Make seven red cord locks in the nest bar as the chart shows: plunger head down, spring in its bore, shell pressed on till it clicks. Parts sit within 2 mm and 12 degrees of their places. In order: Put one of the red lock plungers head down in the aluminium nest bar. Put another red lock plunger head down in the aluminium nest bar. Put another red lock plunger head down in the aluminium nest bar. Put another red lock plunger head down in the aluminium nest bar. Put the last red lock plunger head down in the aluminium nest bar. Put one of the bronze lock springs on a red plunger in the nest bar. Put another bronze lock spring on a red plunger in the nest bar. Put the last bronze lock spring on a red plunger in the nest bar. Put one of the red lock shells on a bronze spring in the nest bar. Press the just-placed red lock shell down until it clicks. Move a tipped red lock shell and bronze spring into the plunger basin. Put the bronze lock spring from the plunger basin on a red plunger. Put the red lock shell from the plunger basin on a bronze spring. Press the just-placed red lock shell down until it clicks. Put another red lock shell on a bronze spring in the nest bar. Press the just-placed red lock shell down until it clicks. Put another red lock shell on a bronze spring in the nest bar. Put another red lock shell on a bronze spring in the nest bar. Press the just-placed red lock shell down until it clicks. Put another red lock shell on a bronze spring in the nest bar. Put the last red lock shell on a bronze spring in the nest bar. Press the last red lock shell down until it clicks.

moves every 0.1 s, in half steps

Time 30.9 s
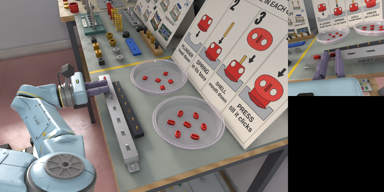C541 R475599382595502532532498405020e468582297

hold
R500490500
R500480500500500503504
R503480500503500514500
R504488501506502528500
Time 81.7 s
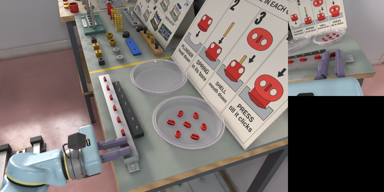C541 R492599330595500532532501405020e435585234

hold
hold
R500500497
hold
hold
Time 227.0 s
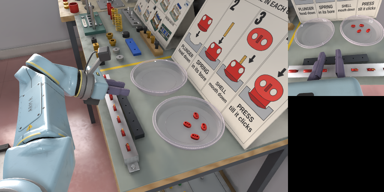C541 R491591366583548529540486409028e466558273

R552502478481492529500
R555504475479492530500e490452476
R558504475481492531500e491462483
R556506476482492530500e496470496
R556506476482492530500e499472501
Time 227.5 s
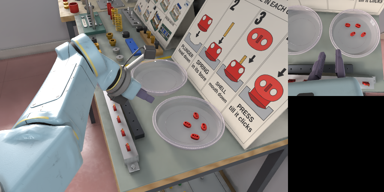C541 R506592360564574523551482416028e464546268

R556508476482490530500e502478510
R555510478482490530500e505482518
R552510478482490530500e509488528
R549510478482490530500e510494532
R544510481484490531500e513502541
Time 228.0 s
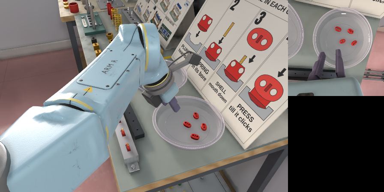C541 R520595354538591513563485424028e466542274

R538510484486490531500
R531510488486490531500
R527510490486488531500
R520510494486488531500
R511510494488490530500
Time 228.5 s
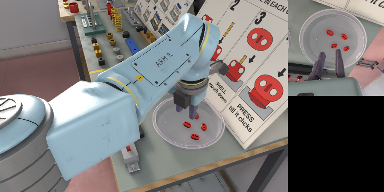C541 R528598350508600504573496432028e469543289

R504508499492494517500
R500508500497498506500
R500506500
hold
hold
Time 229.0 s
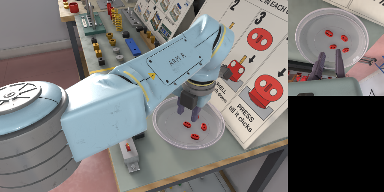C541 R529599350500600501576500434028e470544294

hold
hold
R503518500
R504534499
R503534500e501528499
R500524500
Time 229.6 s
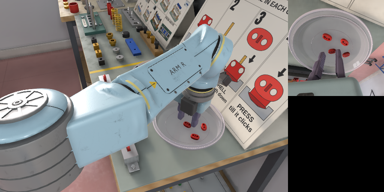C541 R529605350500600501575500434028e471548294

R501514499
R500508500
R500504500
hold
hold
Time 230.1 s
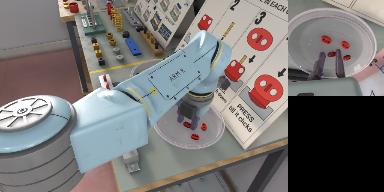C541 R530607350500600501575500434028e471549294

R500498500500500500491
hold
hold
hold
hold
hold
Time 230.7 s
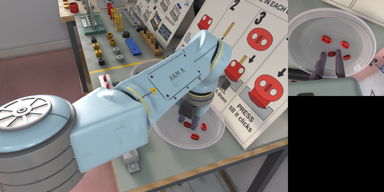C541 R530607350500600501575500434021e471549294

hold
R500500500500500500496
hold
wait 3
R500492500
R500484500501500499500
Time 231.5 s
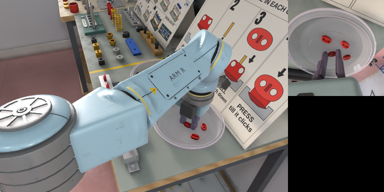C541 R530606350500600501575500434021e471549294

R497482500505504486500
R493482502508510474500
R484480502511512469500
R479482505514512469500e485490435
R472484506516510469500e483496437
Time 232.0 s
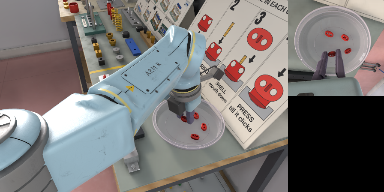C541 R527601351522597507569490428021e468544282

R466484506516510469500e484490445
R459482508515510467500e482488449
R455482509516510469500e484492456
R454484511518510470500e485500461
R451486511518510470500e488510466
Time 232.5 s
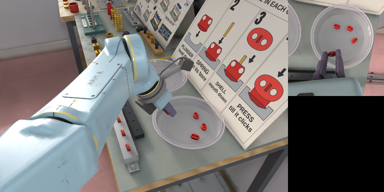C541 R515596353551584518557483420021e463542268

R449488509518510470500e491518475
R448488511518510470500e494520483
R448490511518508470500e497530489
R448492511518508470500e500538494
R448492511519508469500e501546496
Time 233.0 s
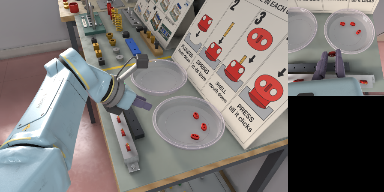C541 R501593356574563525545483412021e462549263

R449494512521506470500e504554504
R454496511519506471500e503562508
R455496509521506470500e502574513
R459502508521506470500
R465502508521504470500
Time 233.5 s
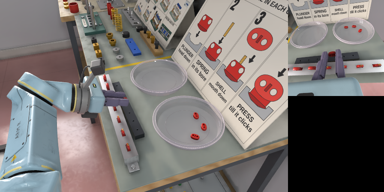C541 R488592359589534530536490407021e462567265

R472504506521504470500
R477506506521504470500
R485508505521502470500
R489510503518500473500
R492512500511500483500
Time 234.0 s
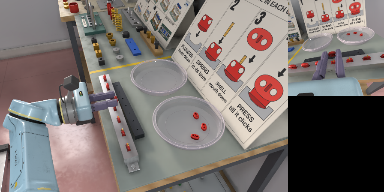C541 R483592360595503532532500405021e459584267

R494512500
R497508500
hold
hold
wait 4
R500502500
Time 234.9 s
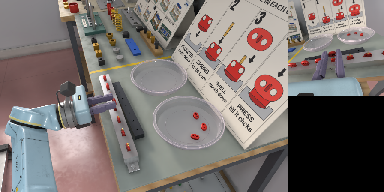C541 R482594360595499532532501405021e459586267

R500506500
R500510500
R500512500
R500508500
R500504500
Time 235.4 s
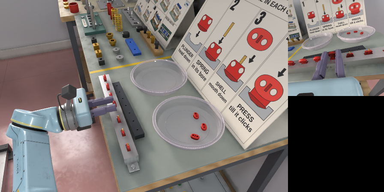C541 R482596360595499532532501405021e458587267

hold
hold
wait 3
R500502500500500500510
hold
hold
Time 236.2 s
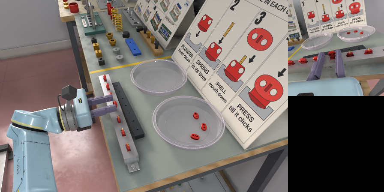C541 R482597360595499532532501405031e458587267

hold
hold
hold
hold
R501500499
R501496499
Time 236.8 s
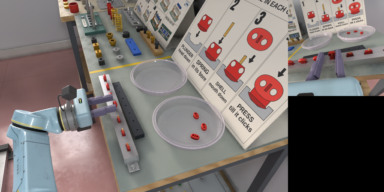C541 R482597360595499532532501405031e458587267

R501492499500500500497
R501488499e503488500
R500486500e504488501
R499488504
R499494510
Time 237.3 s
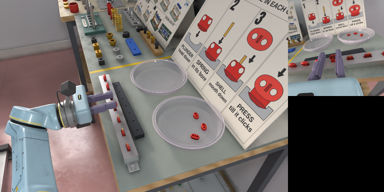C541 R482593360595499532532501405028e459585267

R499498510499500501500
hold
hold
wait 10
R500496500
R500494500500500503500
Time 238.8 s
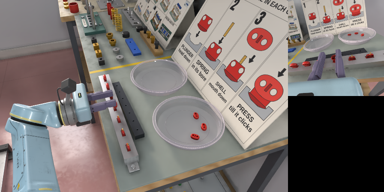C541 R482593361595500532532500405028e459586268

R500492500495500514500
R503492500491500527485e510470501
R503492500489500531500e511466503
R501494501489500531500e509474503
R501496501489500534500
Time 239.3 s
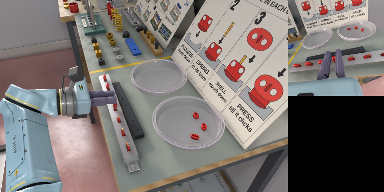C541 R482591361593520531532500405013e461580268

R501496501489500534500
R503498500489500534500
R504498501489500534500
R503500503489500534500
R503500503489500531500
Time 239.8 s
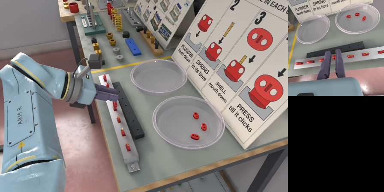C541 R483591362580554527532500405013e464570270

R503502500489500531500e507456507
R504502499489500534500
R504502501489500534500e506462506
R504502501489500531500
R504504501488500533500
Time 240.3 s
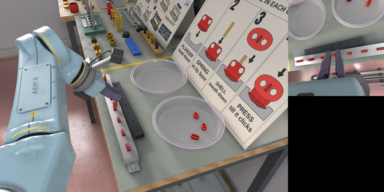C541 R484592362559578520532500405013e466559272

R504504501489500534500e506474514
R503506503491500533500
R504506501489500531500
R503504500488500533500e506476523
R501506501489500534500
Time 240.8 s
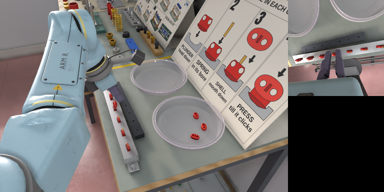C541 R485593362533594511532500405013e467551276

R503508500489500534500
R503508500488500533500e506486525
R501506501489500531500e506488528
R501506501491502530500
R500504500493500519500
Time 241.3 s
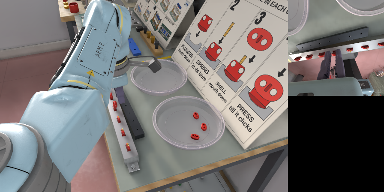C541 R485595362503600501532500405013e469547282

R500504500
hold
R500502500
hold
hold
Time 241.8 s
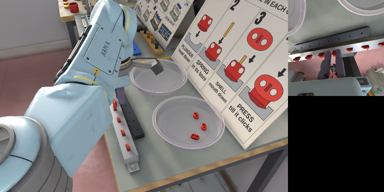C541 R485595362500600500532500405013e469547283

hold
R500512500
R500522500e501524499
R500518500
hold
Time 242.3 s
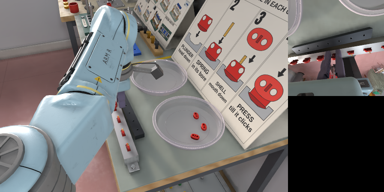C541 R485599362500600500532500405013e469550283

R497500500
R496500499
R496500499
R497500497
R497500497
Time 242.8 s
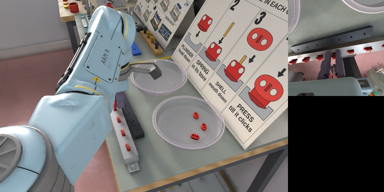C541 R484599362500600500532500405013e469550283

hold
R497500500
R497500500
hold
hold
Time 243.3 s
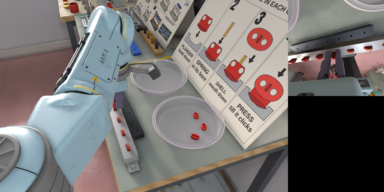C541 R484599362500600500532500405013e469550282

hold
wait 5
R501498501
R504496501
R504486501
R501478501
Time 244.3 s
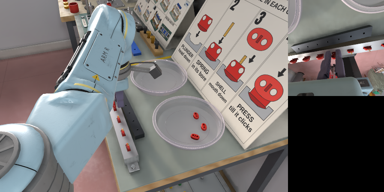C541 R484597362500600500532500405013e469548283

R500484500
hold
hold
hold
R500496500504502487515e498510490
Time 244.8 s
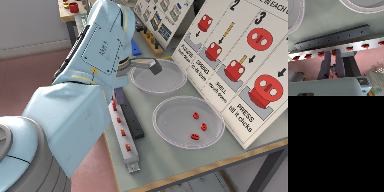C541 R484595362501600500532500405013e469546283

R500494500509502473500
R499492499512500467500
R497492500511500469500e494512475
R497494500509500467500e495520479
R497494500511500466500
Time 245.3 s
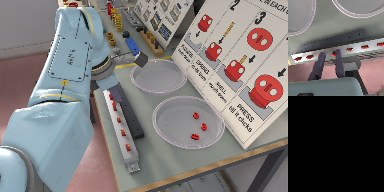C541 R484593362531594510531500405028e467550277

R499494499512500467500
R497494497512500467500e494520483
R496496499509500467500
R496496499509500467500
R496496499511500466500
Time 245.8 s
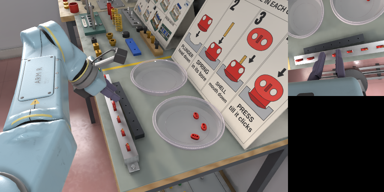C541 R483592362559579519531500405028e466554272

R499498499512500467500e496544487
R497498500511498469500
R497498500509500467500e497544494
R496498499511500466500
R497500500512500467500e491556497
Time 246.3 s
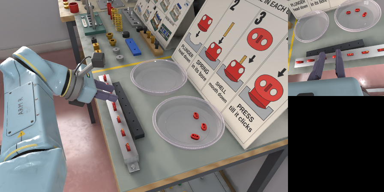C541 R482591361579555527532500405028e465565270

R499500499511500469500
R499502499509500467500
R499504499511500466500
R497504500511500466500
R499504499511500466500
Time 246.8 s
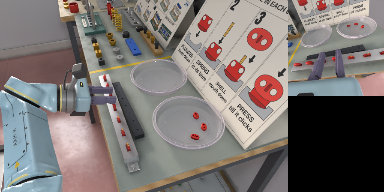C541 R482591361592525531532500405028e462578269

R500504500511500466500
R500506500511500466500
R500508500511500469500
R500508500507500481500
R500506500
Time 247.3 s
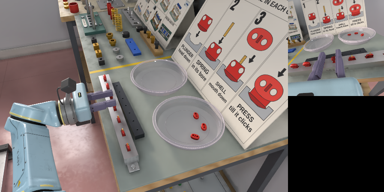C541 R482593361595500532532501405028e460584269

hold
hold
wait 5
R500500500500500500486
hold
hold
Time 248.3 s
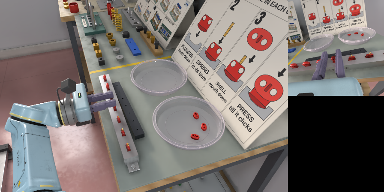C541 R482593361595500532532501405016e460584269

hold
R500502500
R500502500500502500500
R500504500
R500504500
